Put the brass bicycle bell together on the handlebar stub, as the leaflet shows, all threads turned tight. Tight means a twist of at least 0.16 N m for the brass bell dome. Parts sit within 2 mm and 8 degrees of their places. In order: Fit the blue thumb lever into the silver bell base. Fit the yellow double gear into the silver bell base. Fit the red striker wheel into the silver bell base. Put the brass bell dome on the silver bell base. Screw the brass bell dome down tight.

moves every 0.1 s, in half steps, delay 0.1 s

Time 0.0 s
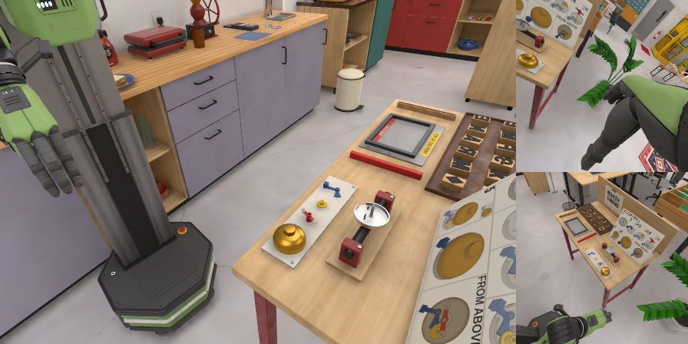C538 R416571349500600500567500425096t515488623i521606624m504606625r487607622e369580397

hold
B500500502
B501500508
B501500517
B502500527
R503500501 B503500535
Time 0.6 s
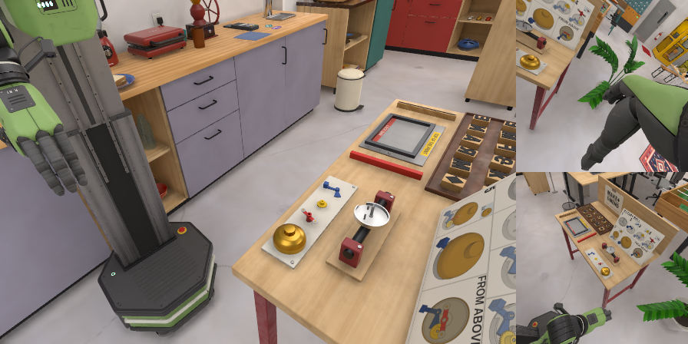C538 R419571350500600500568500427096t515488623i521606624m504606625r487607622e370580397

R502500501 B504500543
B504500550
B505500557
B505500563
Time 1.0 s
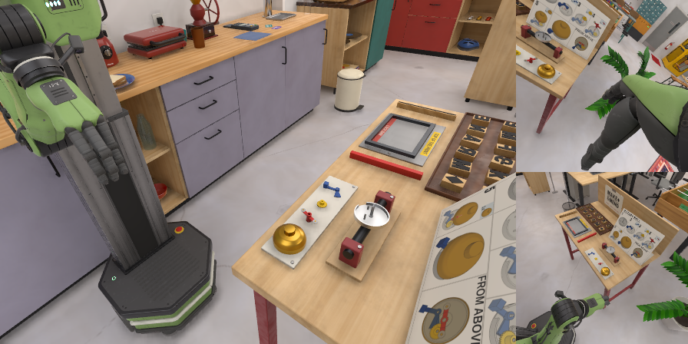C538 R433571356500600500576500435096t515488623i521606624m504606625r487607622e379580397

R502500502 B506500569
B506500574
B507500579
B507501582
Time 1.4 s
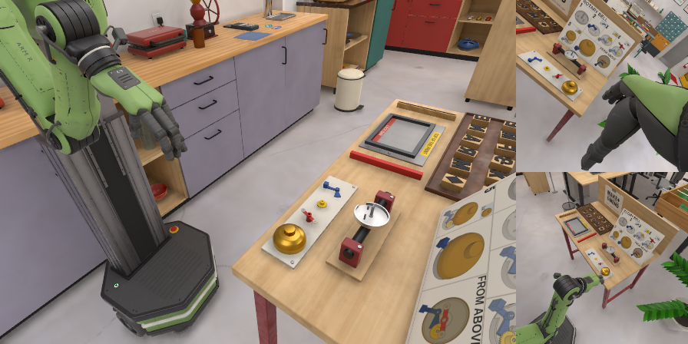C538 R454571369500600500587500451096t515488623i521606624m504606625r487607622e393580399

B507501586
B507501587
B508501588
B508501587
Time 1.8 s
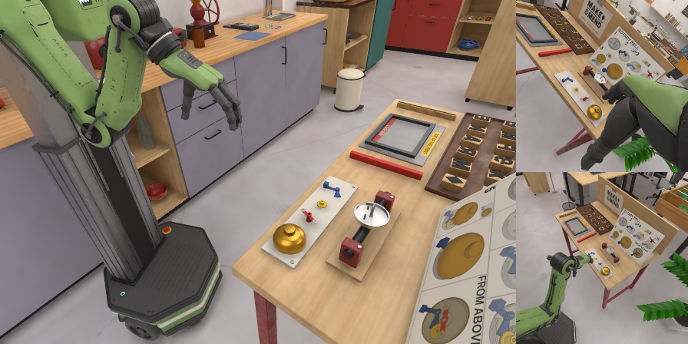C538 R477571391500600500596500474096t515488623i521606624m504606625r487607622e410580405

B507501586
B507501585
B507501582
B507501578
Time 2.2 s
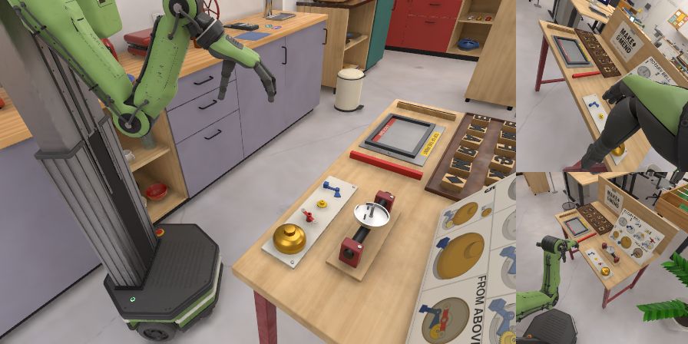C538 R493571418500600500600500498096t515488623i521606624m504606625r487607622e425580416

B506501573
B506500568
B505500562
B504500556
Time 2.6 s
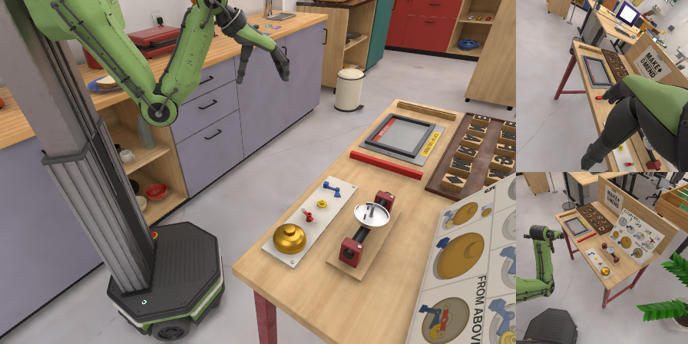C538 R502571445500600500598500520096t515488623i521606624m504606625r487607622e436580428

B504500550
B504500542
B503500534
R500500500 B502500525
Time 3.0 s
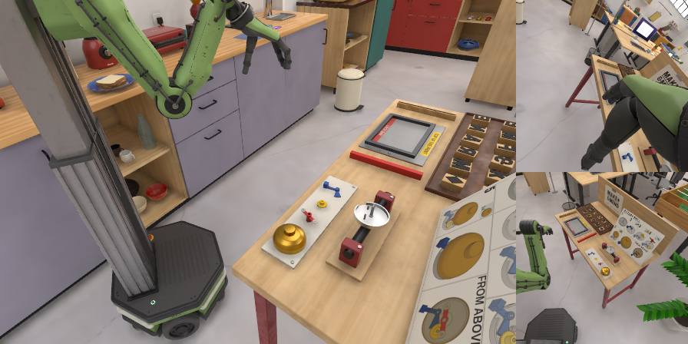C538 R504571464500600500594500534096t515488623i521606624m504606625r487607622e442580437

R499500498 B501500516
R497498497 B501500507
hold
hold
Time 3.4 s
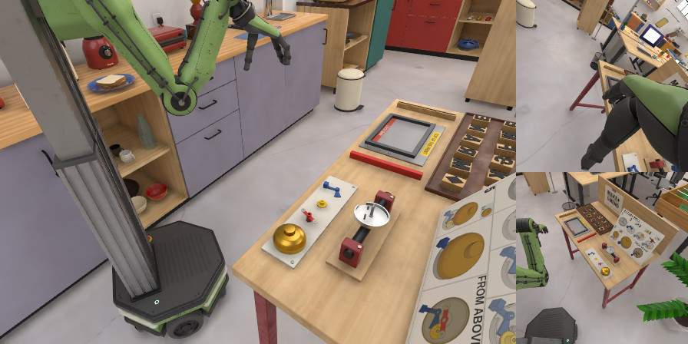C538 R505571470500600500592500539096t515488623i521606624m504606625r487607622e444580441

hold
hold
hold
E490499
E468497
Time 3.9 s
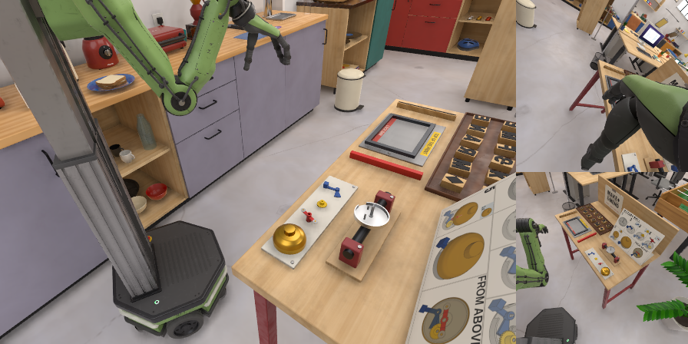C538 R505571470500600500592500539096t515488623i521606624m504606625r487607622e444580441

E438495
E406493
E377490
E355489
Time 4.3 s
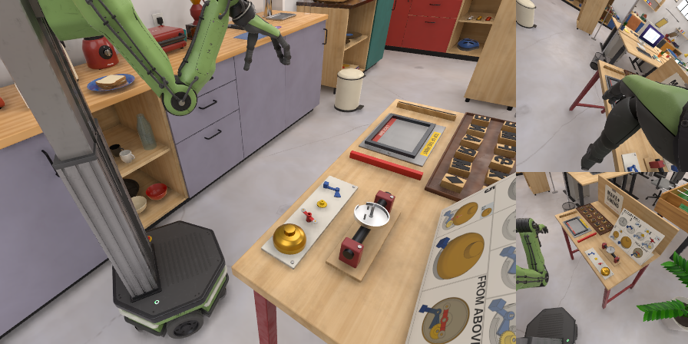C538 R505571470500600500592500539096t515488623i521606624m504606625r487607622e444580441

E340487
E334487
E336487
E348488
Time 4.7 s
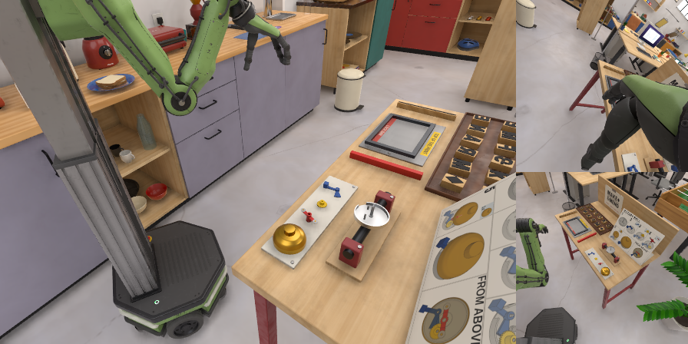C538 R505571470500600500592500539096t515488623i521606624m504606625r487607622e444580441

E368489
E395491
E428494
hold
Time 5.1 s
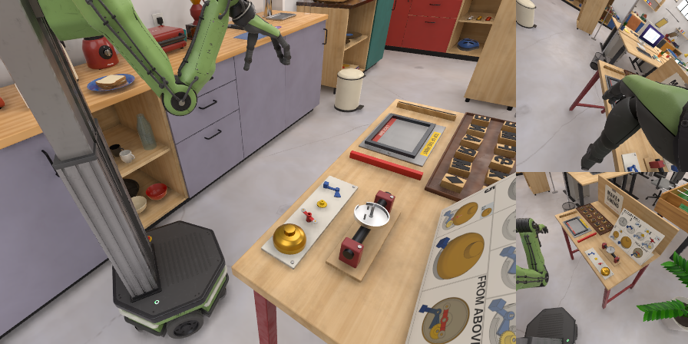C538 R505571470500600500592500539096t515488623i521606624m504606625r487607622e444580441

hold
hold
hold
hold
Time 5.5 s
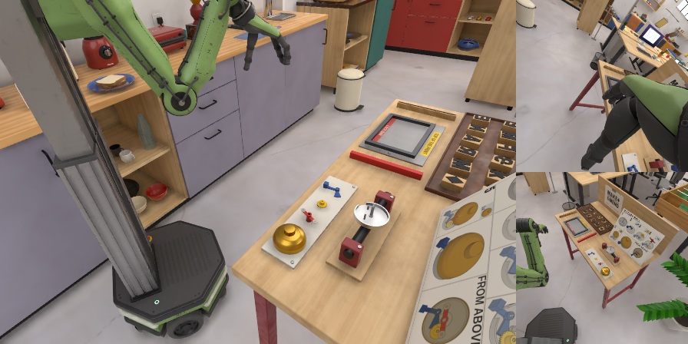C538 R505571470500600500592500539096t515488623i521606624m504606625r487607622e444580441

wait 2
Rm500499500
Ri498500500m500488501r500494501
Ri496500500m500457488r500467498
Ri495500500m502442464r502438474
Rm502456455r502445453
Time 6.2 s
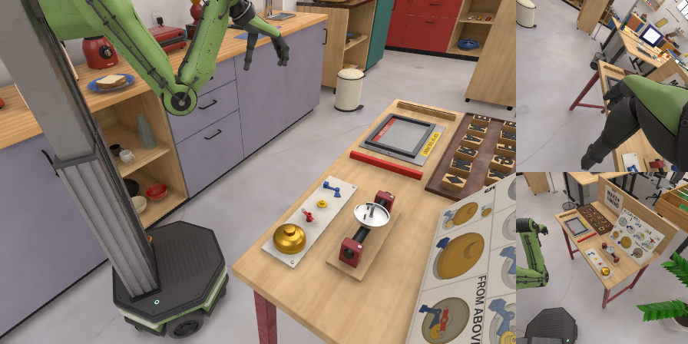C538 R505571470500600500592500539087t515488623i518605624m504576621r487585622e444580441

Ri498500500m502480465r504470450
Rr501493469
Rm500498493
Rm500500495r500500496
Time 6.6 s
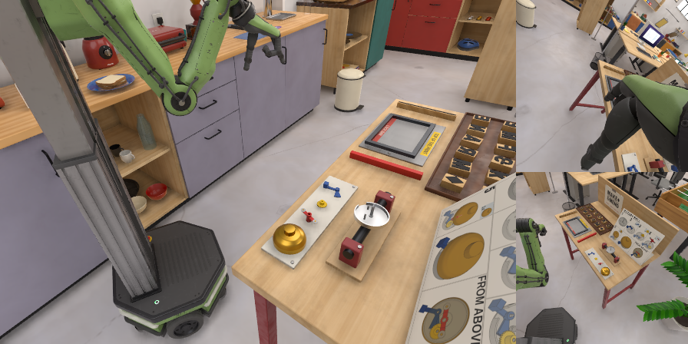C538 R505571470500600500592500539071t515488623i516605624m506544578r490540569e444580441

R502498496500502497500t500507501i500493501
R507494490504506489500t500512501i500489501
R515492481505510481500t500513501i500488501
R522488473508514474500t500513500i500487500
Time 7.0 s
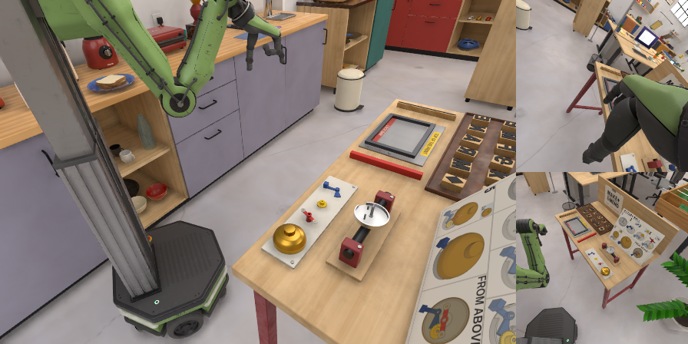C538 R506570469505600502593495536058t515497624i516596625m506544574r490540566e443581439

R527484467510516470500t500513500i500486500
R529482463513516467500t500513500i500487500
R532482456513516467500t500513500i500487500
R536482448511516469500t500511500i500488500
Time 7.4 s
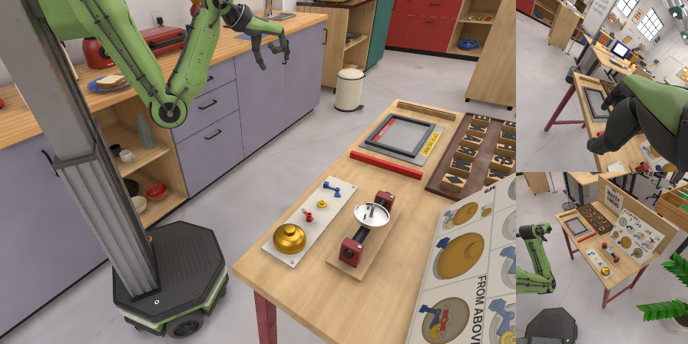C538 R512567462526596507593473525035t515512624i516580625m506544574r490540566e439583428

R543482437511518472500t500509500i500488500
R553482424512520473500t500508500i500493500
R557486414511522479500t500508500i499496500
R558494405509526488500t500501499i500497499
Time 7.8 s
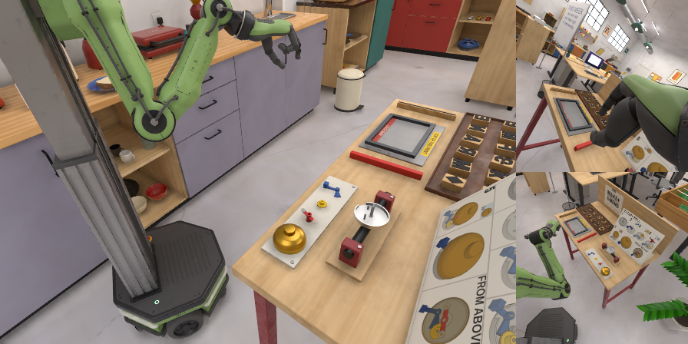C538 R521563451544589510589455511018t515522624i516568625m506544574r490540566e438580404

R557502404509530498500t501513496i502483495m500500498r500500498
R555510408508532504500t500502500i500498500m500500501r500500499
R547520414506534508500t501516496i502487496m500500499r500500498
R539526422507536512500t499495502i498507503m500500501r500500501
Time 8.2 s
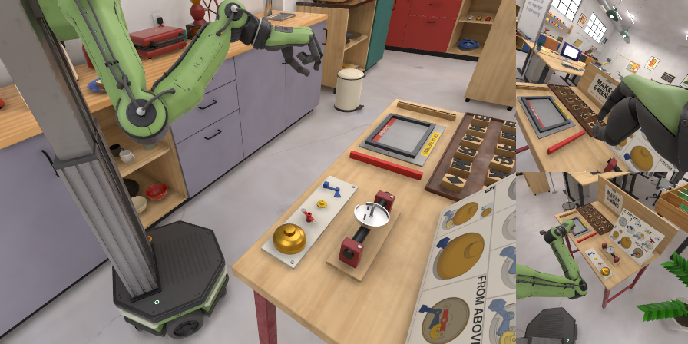C538 R534565429548587505587453488005t516531623i516559624m506544573r490540565e442567382

R533530435507534515500t500504499i500496499r500500501
R528534444505532516500t499492502i498509502m500500501
R522536450505532519500i499505501
R518538458504532522500
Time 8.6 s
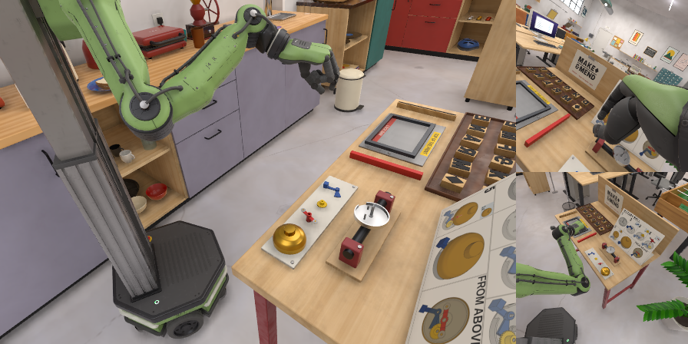C538 R540572416539592499586463465005t515532623i516560624m506544574r490540566e446564380

R516538465505530524500t500498501
R514540469505528524500
R512538473505528524500i500501500
R510538477505526524500
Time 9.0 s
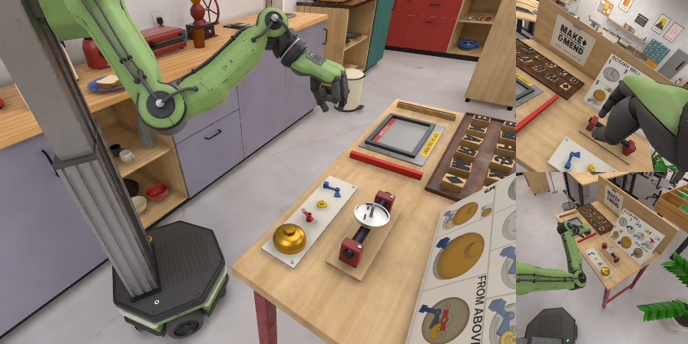C538 R543579410524597496582477448010t515528624i515564625m506544574r490540566e452565386

R508534481505524524500
R506530485506522521500
R504524489506520518500
R503518490504516515500
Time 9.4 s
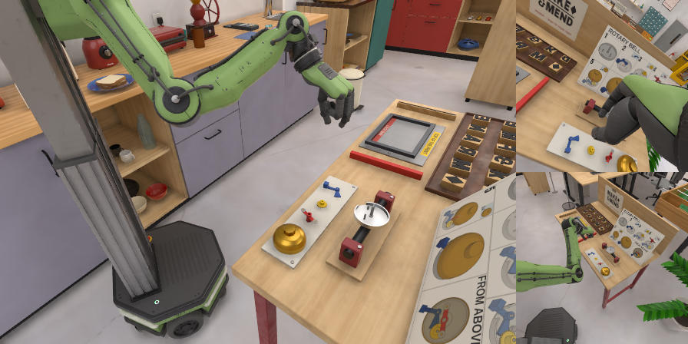C538 R544588406506600499573495432010t515528624i515564625m506544574r490540566e458565393

R501512492502510509500
hold
hold
hold
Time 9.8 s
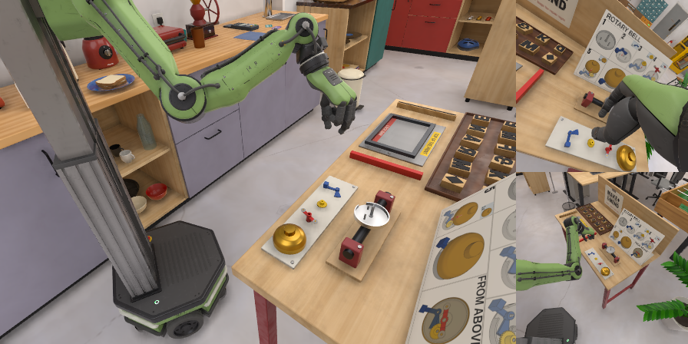C538 R544590404500600500569500428010t515528624i515564625m506544574r490540566e461565396

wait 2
R500506500e501506502
R500518500e501518502
R500534500e501534502
R501546502e501544502
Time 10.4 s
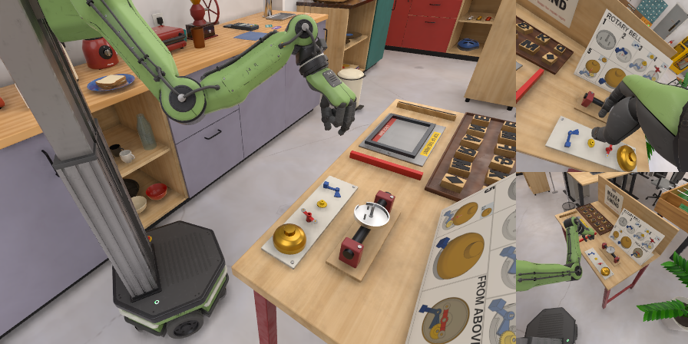C538 R544591404500600500569500428010t515528624i515564625m506544574r490540566e461566396

R500556503e498550501
R500556503e498550501
R498552501e498548501
R500550500e500546500
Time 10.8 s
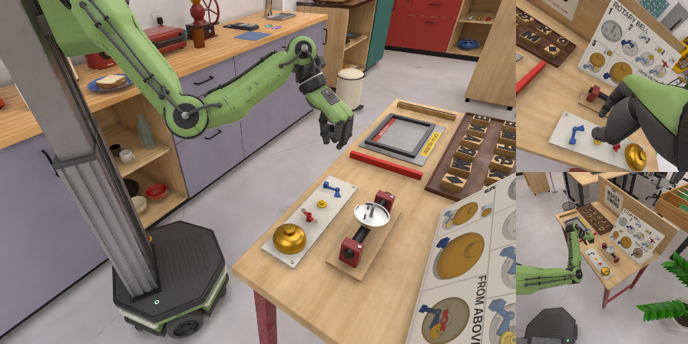C538 R544601404500600500569500428010t515528624i515564625m506544574r490540566e460576396

R500548500e500546500
R500548500e501546502
R501544502e501546502
R500546503e501546502
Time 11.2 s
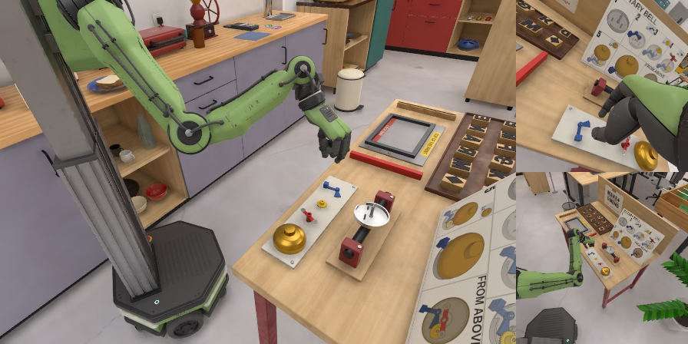C538 R544612404500600500569500428010t515528624i515564625m506544574r490540566e460586396

R500544503e501546502
R498540501e503544500
R500526500e506534501
hold
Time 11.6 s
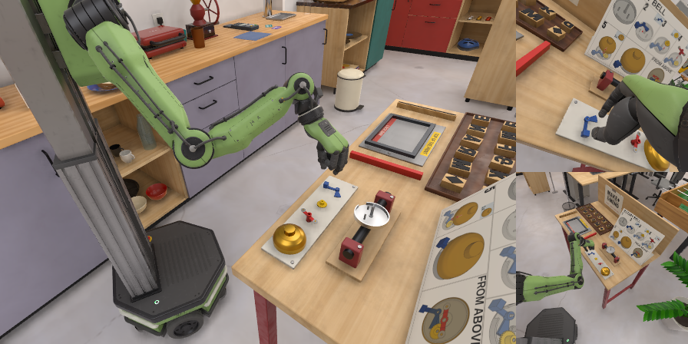C538 R544622404500600500569500428010t515528624i515564625m506544574r490540566e460596396

R500500500500500500500
hold
R500502500
hold
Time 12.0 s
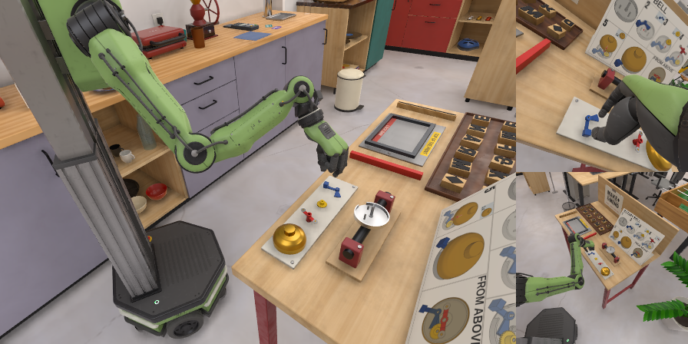C538 R544623404500600500569500428010t515528624i515564625m506544574r490540566e461598396

R500504500
R496518501500498500500
R491534502500496500500
R491544502500494500500
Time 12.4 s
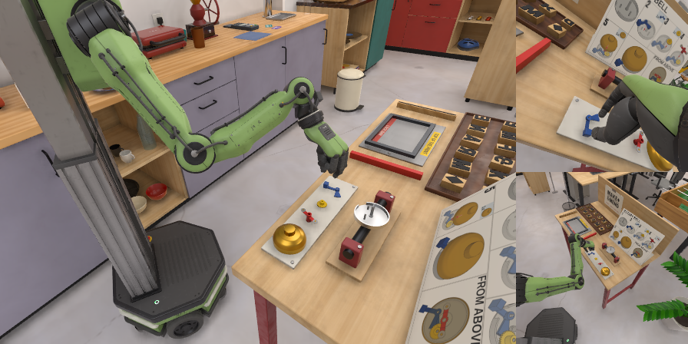C538 R544624404500600500570500428010t515528624i515564625m506544574r490540566e460599396

R494546502500492500500
R498540501
R498528501500496500500
R500514500500496500500
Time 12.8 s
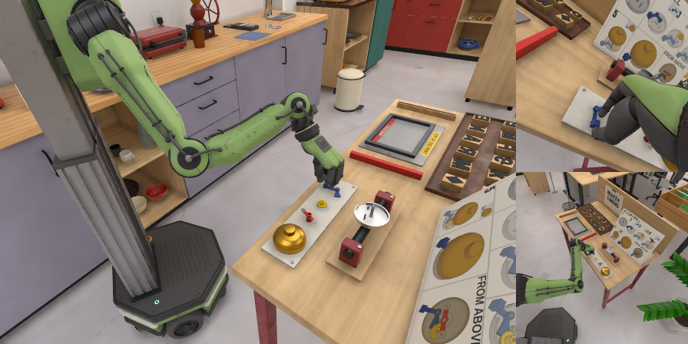C538 R543633405500600500573500431010t515528624i515564625m506544574r490540566e456601395

hold
hold
R500504500t500505500i500497500
R500500500501502502500t500506500i500497500
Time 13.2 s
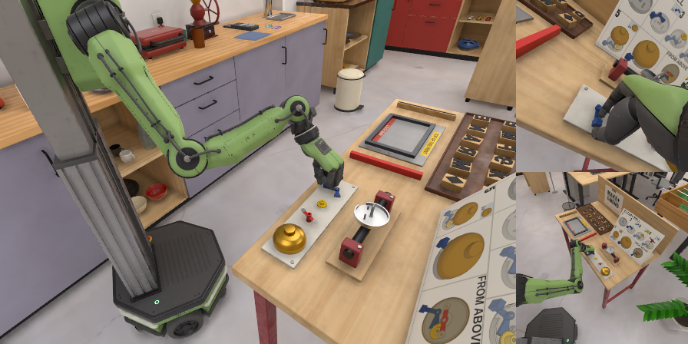C538 R543634405500600500574500433010t515529624i515564625m506544574r490540566e456602395

R497500500i500496500
R496500498500502500500t500501500i500496500
R498500497500502500500t500499500i500496501
Ri500496501
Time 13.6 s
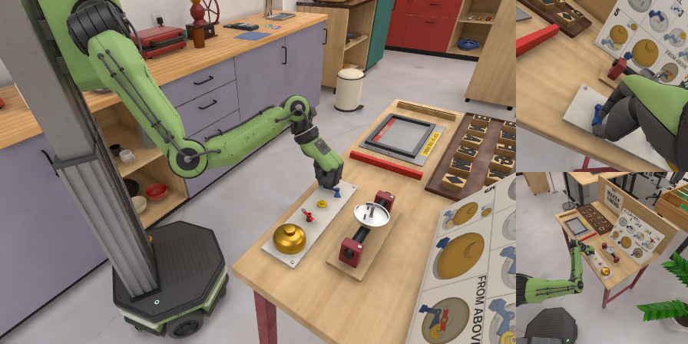C538 R542634404500600500573500432003t515533625i516560625m506544574r490540566e456602395

R500502500t500502500i500498500
Rt501508498i501495498m500500499
Rt501513496i502490495m500500497r500500497
R500498500t501516495i502487494
R500480500500504500500t501514495i502487495m500500497r500500497
